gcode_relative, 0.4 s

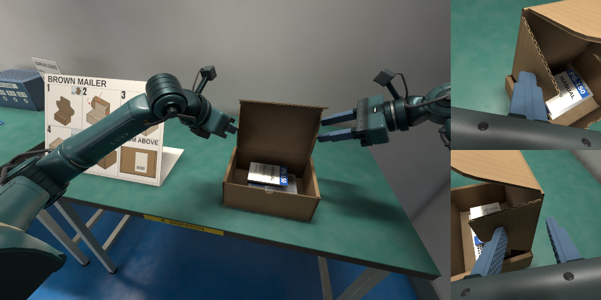R 596 -56 195, 19 83 -53, 97 -8 24, 50. L 535 167 185, 69 -35 -63, -46 -89 0, 0. Base. Head 20 37. Camera 111 30 452, 75 27 -60, 34 -94 0

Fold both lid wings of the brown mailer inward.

T1 G91 G1 X-22.1 Y11.2 Z-11.1 A-1.6 B-5.1 C8.4 S50.2
T2 G91 G1 X-14.8 Y-6.9 Z-11.1 A0.3 B1.1 C-2.0 S0.2
